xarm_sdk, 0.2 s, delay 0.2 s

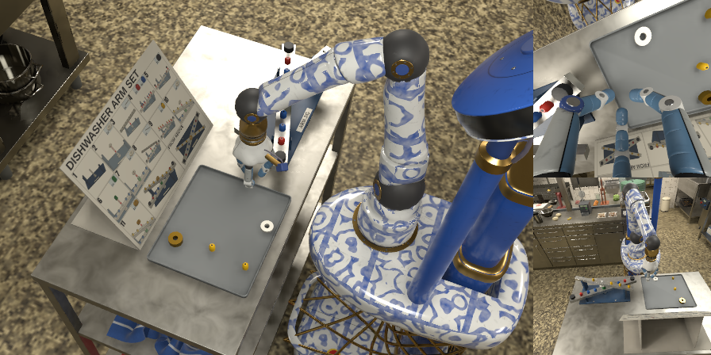R 394 37 110, -1 0 -100, 77 63 -1, 25, tips 0 -20 147, 18 10 147, -18 10 147. Base. Camera 82 838 1360, 18 -53 -83, -93 -37 3
arm.set_servo_cartesian([394.3, 37.1, 110.1, -179.3, -0.4, 129.2])
arm.set_gripper_position(147)
arm.move_thumb(0.0, -20.3, 146.9)
arm.move_index(17.7, 9.9, 146.5)
arm.move_middle(-17.7, 10.0, 146.7)
base.move(0.0, 0.0, 0.0)

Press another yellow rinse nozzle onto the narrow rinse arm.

arm.set_servo_cartesian([414.6, 135.5, 85.2, -179.8, -0.5, 129.2])
arm.set_gripper_position(149)
arm.move_index(17.9, 9.9, 146.7)
arm.move_middle(-17.8, 10.1, 146.8)
base.move(0.0, -0.1, 0.0)
